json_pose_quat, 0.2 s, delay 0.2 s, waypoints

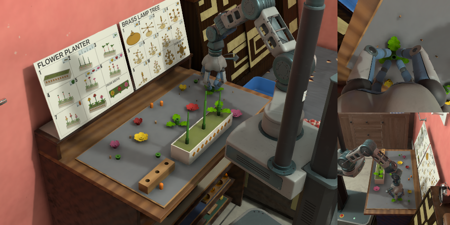R 562 -198 47, 0 0 -100, -13 99 0, 25, tips 0 -22 157, 22 0 157, 0 22 157, -23 0 157. Camera -588 1130 1089, 61 -56 -57, -67 -74 1
{"arm": {"position": [0.562, -0.198, 0.047], "rotation": [0.000, -0.064, 0.998, -0.001], "gripper": 0.025, "thumb": [0.000, -0.022, 0.157], "index": [0.022, 0.000, 0.157], "middle": [0.000, 0.022, 0.157], "ring": [-0.023, 0.000, 0.157]}}

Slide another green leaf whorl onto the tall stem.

{"arm": {"position": [0.561, -0.197, 0.039], "rotation": [0.001, -0.066, 0.998, -0.002], "gripper": 0.024, "thumb": [0.000, -0.021, 0.157], "index": [0.021, 0.000, 0.157], "ring": [-0.022, 0.000, 0.157]}}
